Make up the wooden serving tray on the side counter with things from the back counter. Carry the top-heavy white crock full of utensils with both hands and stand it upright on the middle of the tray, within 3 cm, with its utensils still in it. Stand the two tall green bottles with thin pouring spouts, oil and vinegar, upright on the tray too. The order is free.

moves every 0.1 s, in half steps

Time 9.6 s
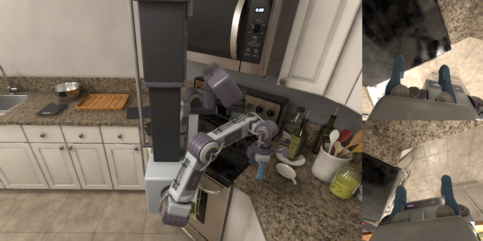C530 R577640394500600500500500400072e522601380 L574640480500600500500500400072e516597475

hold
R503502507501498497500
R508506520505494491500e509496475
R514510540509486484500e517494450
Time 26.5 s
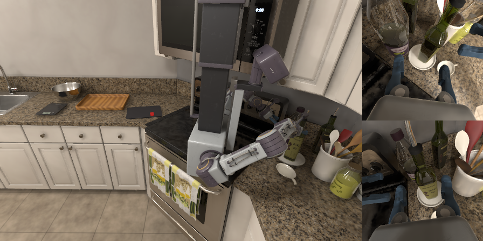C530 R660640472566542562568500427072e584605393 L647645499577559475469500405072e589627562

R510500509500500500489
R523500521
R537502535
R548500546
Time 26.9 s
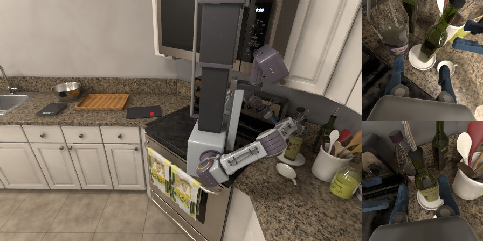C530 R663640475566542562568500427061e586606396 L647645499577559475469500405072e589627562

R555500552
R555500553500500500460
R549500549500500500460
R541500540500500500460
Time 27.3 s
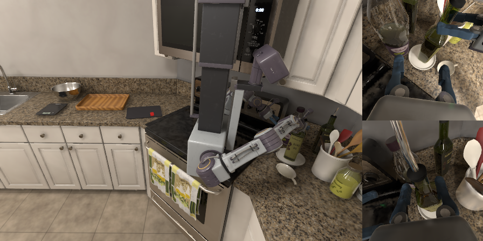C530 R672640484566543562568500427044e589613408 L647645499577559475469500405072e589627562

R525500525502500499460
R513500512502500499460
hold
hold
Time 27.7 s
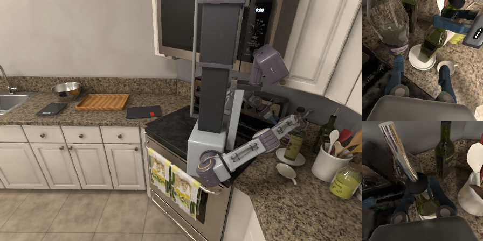C530 R674640486566542562569501427024e590617414 L647645499577559475469500405072e589627562

hold
hold
R497490499
R494478496
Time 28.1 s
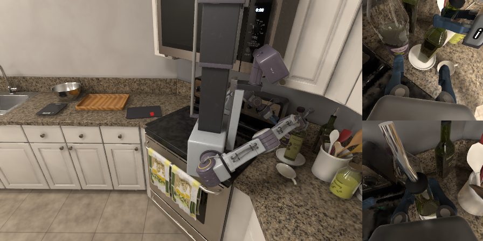C530 R674640486566542562569501427023e590617414 L647645499577559475469500405072e589627562

R487462490
R481446479
R467438466
R456438455499502498500
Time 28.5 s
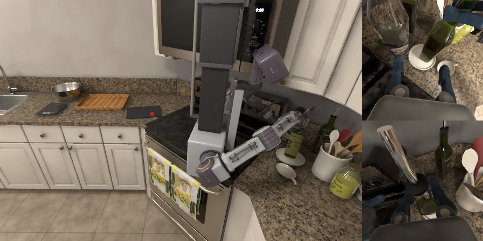C530 R671633482566542562568501427023e588612410 L647645499577559475468500405072e589627562

R451446442499506498500e469440426
R452454433499514498500e466446425
R458468420500522500500e463450427
R463478411500532500500
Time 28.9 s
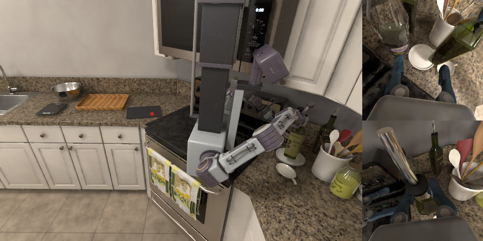C530 R663626472571542556562500422023e583603399 L647645499577559475468500405072e589627562

R466486404500538500500
R471490400499542498500
R472492397499544498500
R472494395500544500500
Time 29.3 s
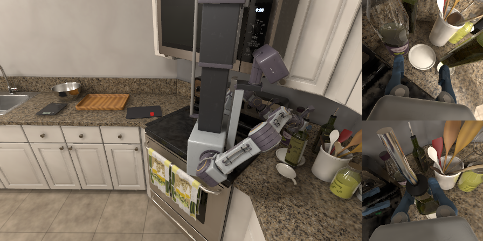C530 R658625456582542539543500410023e575596390 L647645499577559475468500405072e589627562

R472494395500546500500
R470494396500546500500
R470492398500546500500
R472492401499544498500e465482482
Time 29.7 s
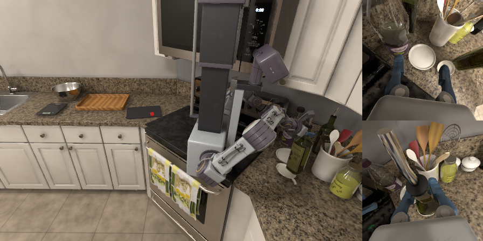C530 R653625440589543518520500402023e568591386 L647645499577559475468500405072e589627562

R476492413499538498500e473488485
R480494428499530498500e479490489
R488494453500520500500
hold
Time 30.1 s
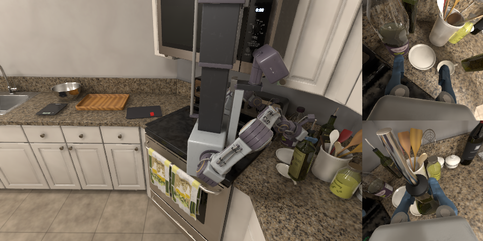C530 R650625429590542504505500400023e564589384 L647645499577559475469500405072e589627562

R498496490
hold
hold
L512500493499492498500
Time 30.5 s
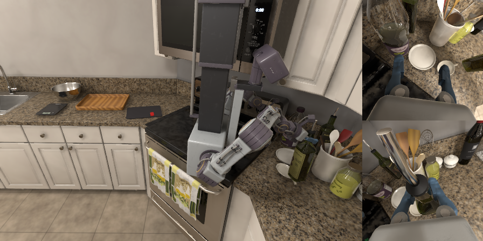C530 R650625428590543503503500400023e564589384 L647645499577559475469500405072e589627562

L526498485500484494500
L546498475501474491500
L559496470499466487500
L568496465499460487500e545396407
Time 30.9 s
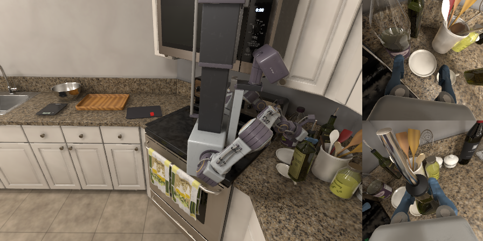C530 R650625428590543503503500400023e564589384 L654645496582555486483501402072e593618556

L573496463499458486500e540390383
L575496460500456485500e534390362
L575494462500456483500e526400348
L576494464500456483500e521418339
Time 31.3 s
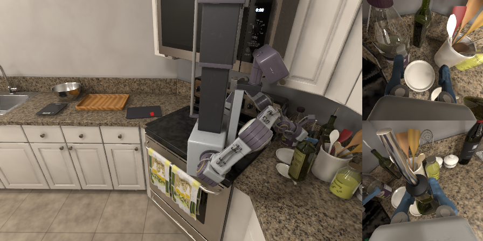C530 R650625428590543503503500400023e564589384 L666644489587549507507502400072e600601537

L578494469500458483489e518440343
L589494480499466486500e516466365
L598494494500474489500e522490399
L613494509
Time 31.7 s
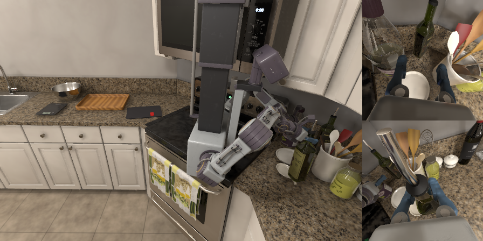C530 R650625428590543503503500400023e564589384 L680644486587544523526500403061e603594514

L623496523500492496500
L628496531
R500496500499500498500 L626496536
L610498534
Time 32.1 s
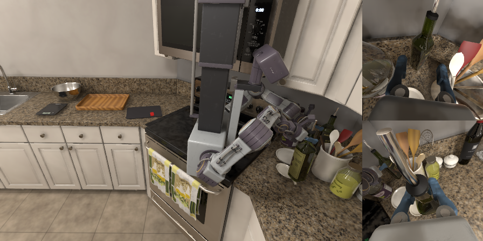C530 R650625428591542503503500400023e564589384 L700644491587543526528500404061e610599510

L589498529
L557498519
hold
hold
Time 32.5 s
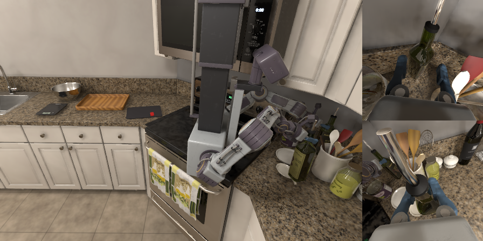C530 R650625428591542503503499400023e564589384 L709644494587542525528500404061e614603508

hold
hold
hold
hold
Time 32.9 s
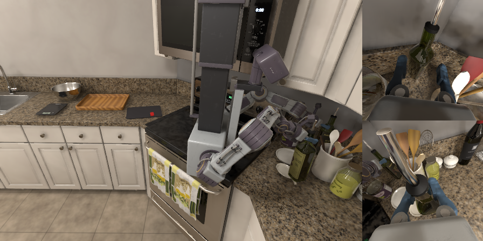C530 R650625428591542503503499400023e564589384 L709644494587542525528500404061e614603509

L514498503
L529498508
L548498513
L562498516
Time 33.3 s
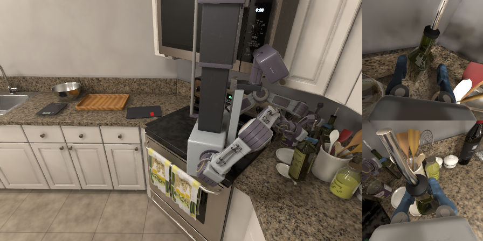C530 R650625428591542503503500400023e564589384 L714643495587543525528500404061e616605508

L570496520
L572496519499500498460
L565496517499502498460
L553496514501502497460
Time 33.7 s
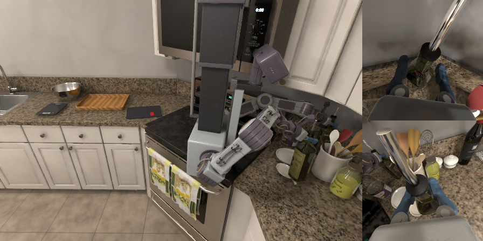C530 R650625428591542503503500400023e564589384 L725643499587543525528500404052e621612503

L533496508502502499460
L519498503502500499460
L506498500499500498461
hold
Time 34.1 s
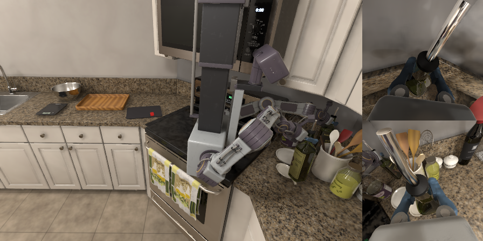C530 R650625428591542503503499400023e564589384 L728643499587542525527500404025e623616500

L501500502
R500496500 L501500502500500500500
hold
hold
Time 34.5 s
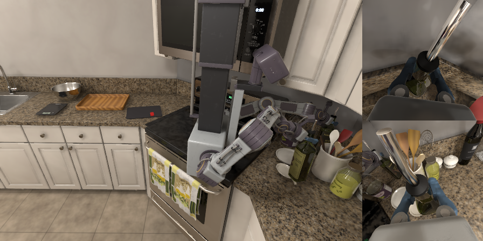C530 R650625428591542503503499400023e564589384 L728643499587542525527500404025e623616501

hold
L498490501
L494480500
L481466497
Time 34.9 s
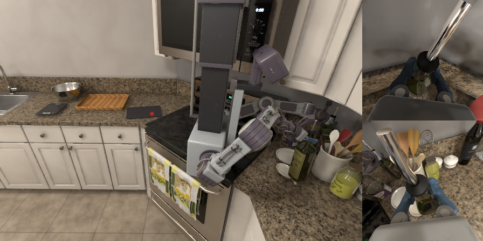C530 R650625428591542503503499400023e564589384 L727642499587542525528500404025e622616501

L468454491
L448454484
L430458480
L415464475
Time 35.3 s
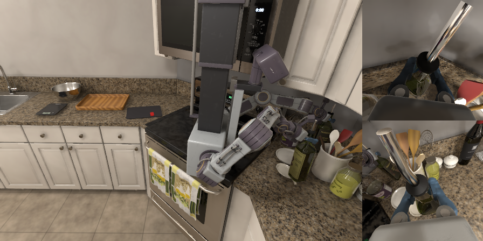C530 R650625428591542503503499400023e564589384 L718636497587542525527500404025e618608504

L410468473
L409470471
L407472472e453456527
L407472472e454460525
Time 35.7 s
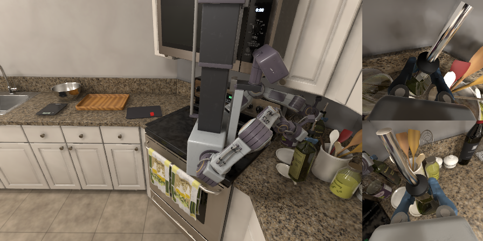C530 R650625428591542503503499400023e564589384 L703633492587542525527500404025e609598509

L408474469500502500500e453464523
L409474465500508500500e451464523
L411478460500516500500e451468528
L413482453500526500500e451472539
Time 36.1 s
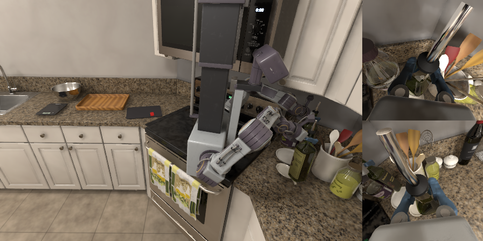C530 R650625428591542503503499400023e564589384 L689630487588543520522500402025e602593513

L414486446500534500500e453480549
L414490439500542500500e466494561
L415492437500544500500e481508567
L417490436499546498500e490518566
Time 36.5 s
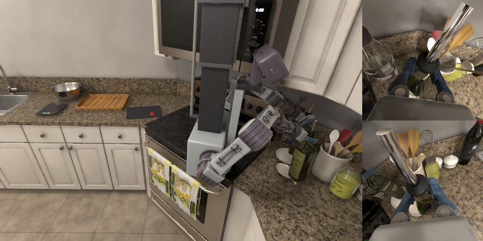C530 R650625428591542503503499400023e564589384 L675629478590543501501500400025e596591522

L419490437499544498500e496522560
L429490446499538498500e500522549
L442490456499532498500
L463492472
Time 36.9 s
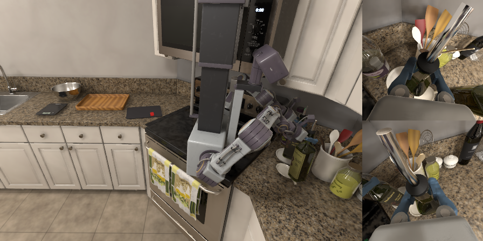C530 R650625428591542503503499400023e564589384 L663628469589543482481500402025e596594530

hold
L493494494500504500500
hold
hold
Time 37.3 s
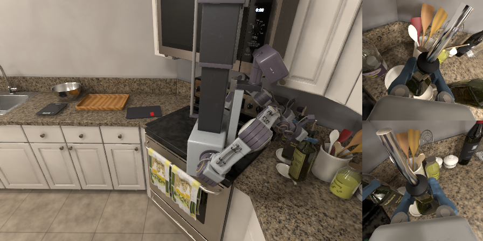C530 R650625428591542503503499400023e564589384 L662628468588543480478500403025e596595531

hold
B497500501
B487499506
B473497512
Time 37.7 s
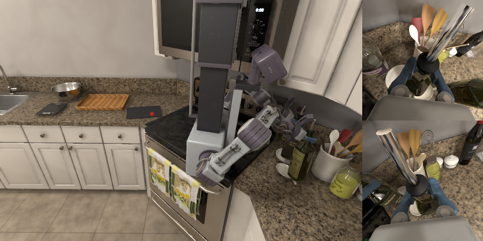C530 R648624430591542504504499400023e562589384 L659628470589542481479500402025e593595532

B459494519
B448493524
B440492527
B437492528
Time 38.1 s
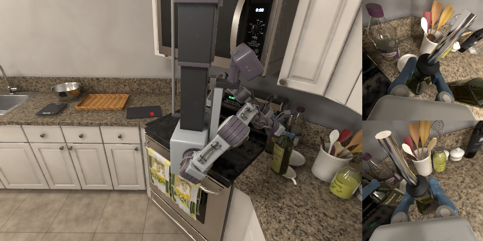C530 R627625441590542510511500401023e547589389 L635628481589543487485500401025e568595538

B437492529
B441492527
B449493524
B460495518
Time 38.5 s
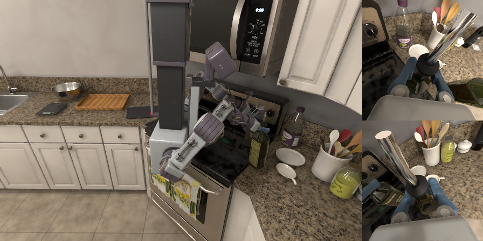C530 R603625450589542517519500402023e527589393 L609628492590543494493500400025e537595543

B473497513
B487499506
B497501504
B500505507
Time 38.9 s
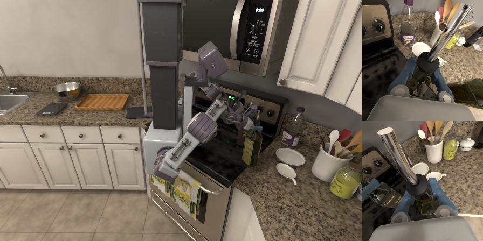C530 R599625453589542518521499402023e521589394 L604628494590543495495500400025e527595545

B497510514
B494516521
B492521528
B490525534
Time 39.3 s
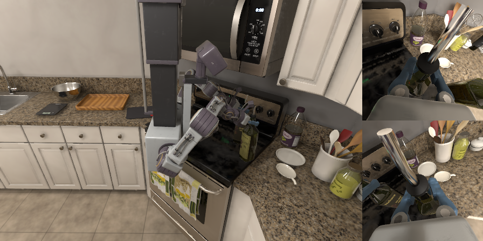C530 R597625468587542524527499404023e524589402 L599628509590543501502500400024e521595553

B489529540
B487533546
B485537552
B483541557
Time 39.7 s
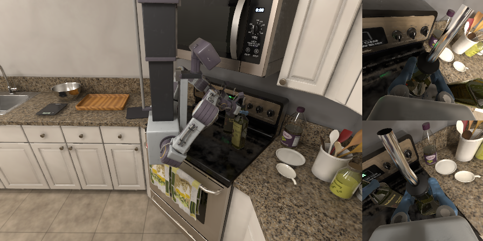C530 R591625497583542536540499408023e527589421 L587628539589543514515500401024e505595570

B482545562
B481548567
B479551572
B478553575
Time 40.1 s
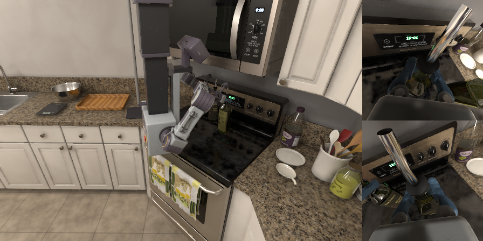C530 R575625538575542552557499418023e527589450 L563628578585543531534500406024e477595592

B476556578
B475558581
B474559584
B474561587
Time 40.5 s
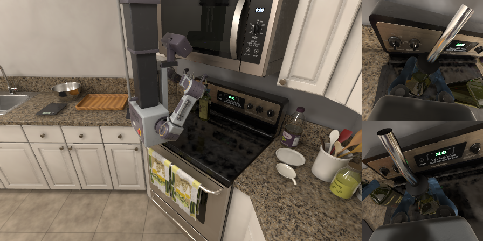C530 R545625582560542568575499434023e519589484 L524628618575543550555500417024e438595611

B474562588
B473563589
B473563589
B473563589
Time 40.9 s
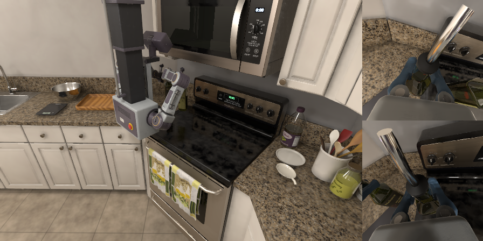C530 R502625619541542581589499455023e502589518 L472628649560543568575500434024e391595621

B473563589
B473562588
B473561586
B474560584
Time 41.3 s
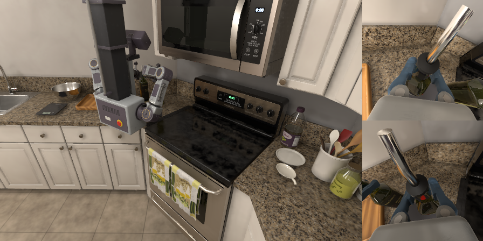C530 R452625645520542589598500479023e477589547 L416628666541543581589500454024e344595618

B476558582
B477556579
B478553576
L502496499 B479551572
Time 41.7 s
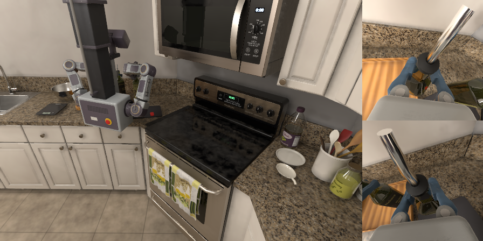C530 R403625656499542591600500501023e449589567 L363628668522543588597500476024e303595605

B480548567
B482545562
B483541558
B485537553
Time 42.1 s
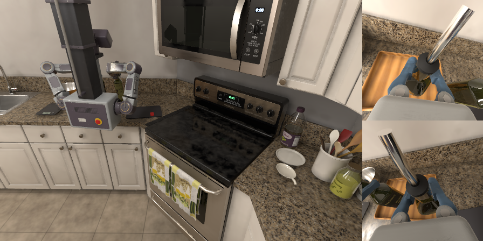C530 R363625657483542589598500519023e423589577 L322628662506543590600500493024e273595589

B487534547
B489530541
B491525535
B493520528
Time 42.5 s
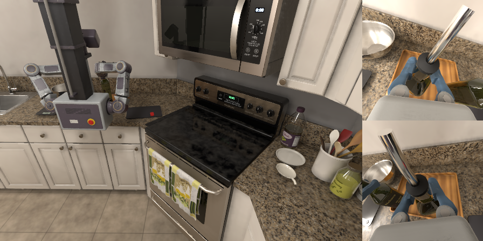C530 R338625653473542587595500530023e405589582 L296628654496543590600500505024e255595575

B494516521
B496511515
B498506509
hold
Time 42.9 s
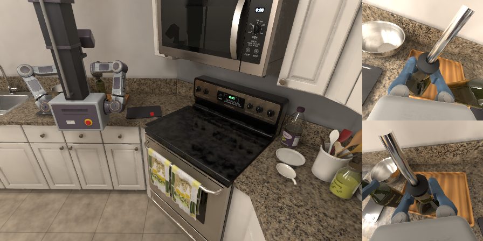C530 R329625652469542585594500534023e398589583 L288628651492543590600500509024e248595569

hold
hold
hold
hold
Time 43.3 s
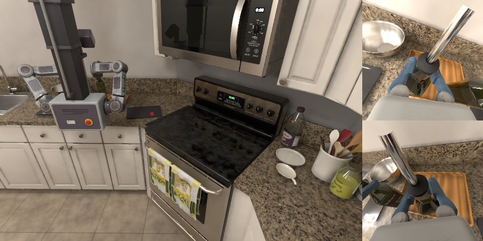C530 R330625652470542585594499534023e399589583 L288628651492543590600500509024e249595569

R510498515500504500500 L499496513
R521498531500506500500 L498496529
R535500551500512500500 L497498548
R545500566500516500500 L497498563500502500500
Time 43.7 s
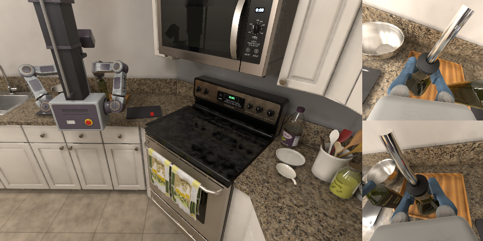C530 R333625657473542586595500530023e399590584 L288628656492543590600500509024e249595571

R553504574500518500500 L496500571
R557504579500520500500 L495500575
R558504582500520500500 L496500577502502499500
R558502582502520499500 L497500579
